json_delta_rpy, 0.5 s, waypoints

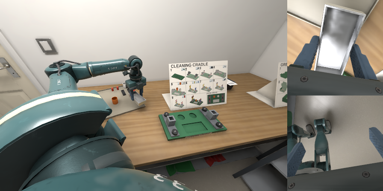R 329 -319 321, 0 0 -100, 0 -100 0, 110. L 361 451 102, 0 0 -100, 100 -7 0, 53. Base. Head 49 37. Camera 86 66 467, 52 61 -60, 76 -65 0

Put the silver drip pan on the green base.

{"right": {"position": {"x": -0.1, "y": 0.0, "z": 0.3}}, "left": {"position": {"x": 54.7, "y": -133.7, "z": 9.1}, "rotation": {"roll": 0.0, "pitch": -0.3, "yaw": -49.2}, "grip": 0.41}, "base": {"forward": 0.2, "left": 0.0, "turn_left": 0.0}}
